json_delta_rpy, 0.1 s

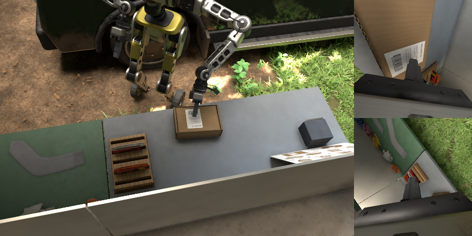R 491 37 1115, 67 1 -74, -74 -1 -67, 0. L 494 446 879, 63 12 -76, 75 14 65, 0. Base. Camera 1249 600 2146, -48 -15 -87, -39 92 5

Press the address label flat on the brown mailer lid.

{"left": {"position": {"x": 14.9, "y": 7.8, "z": -3.6}}}
